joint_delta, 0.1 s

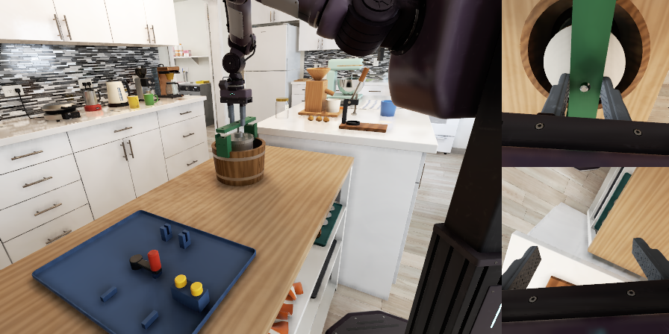R joints 165 13 -130 116 -39 58 -166, 374 -36 434, 0 0 -100, 0 100 0, 110. L joints -39 123 14 88 -60 26 78, 468 493 223, 0 0 -100, 54 84 0, 35. Torso joints 822. Base. Camera -503 495 440, 92 -4 -38, -6 -100 -3

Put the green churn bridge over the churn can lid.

R500501500501500500500500 L483496502498514491504465 B500500500
